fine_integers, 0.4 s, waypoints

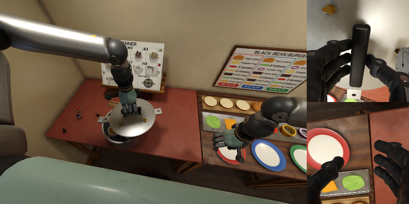R 355 -296 1008, 1 1 -100, 6 100 1, 45, tips 0 -30 145, 23 32 147, 0 32 147, -23 33 147. L 440 175 1085, -9 -3 -100, 94 33 -10, 16, tips 0 18 145, 23 -16 147, 0 -16 147, -23 -16 147. Base. Camera 130 12 1595, 59 10 -80, 16 -99 0
35491,-29596,100792,898,31302,94,4523,0,-3048,14528,2303,3246,14694,0,3245,14696,-2303,3251,14672,43956,17539,108484,-17844,-25146,1224,1620,0,1787,14487,2303,-1579,14689,0,-1603,14705,-2303,-1635,14663,0,0,0

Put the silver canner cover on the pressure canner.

35440,-29584,100803,899,31292,82,4533,0,-3047,14516,2303,3266,14711,0,3216,14618,-2303,3320,14697,42736,23924,107185,-21377,-22021,1081,122,0,-456,13425,2303,-251,14183,0,-269,14209,-2303,-483,14254,10,-16,-1
